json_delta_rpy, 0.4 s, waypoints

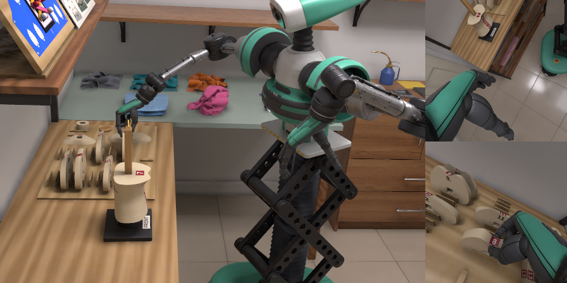R 494 -390 105, 11 25 -96, 93 -38 1, 3, tips 15 35 124, 15 61 125, 7 43 69, -10 41 61, -21 40 55. L 338 494 362, -23 27 -93, -60 72 36, 96, tips 15 12 123, 21 -106 124, 4 -106 125, -13 -107 122, -28 -104 102. Base. Camera 1071 1352 910, -44 -80 -41, -89 45 6

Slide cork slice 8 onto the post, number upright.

{"right": {"position": {"x": 0.2, "y": 0.0, "z": 17.6}, "grip": 0.00, "thumb": {"thumb_x": 1.1, "thumb_y": 14.2, "thumb_z": -4.7}, "index": {"index_x": 2.1, "index_y": -13.3, "index_z": -4.2}, "middle": {"middle_x": 0.0, "middle_y": 0.0, "middle_z": -4.3}, "ring": {"ring_x": 0.4, "ring_y": 1.3, "ring_z": -4.2}, "little": {"little_x": 0.0, "little_y": 0.5, "little_z": -3.0}}, "left": {"position": {"x": 0.0, "y": 0.2, "z": -0.1}}, "base": {"forward": 0.0, "left": -0.1, "turn_left": 0.0}}
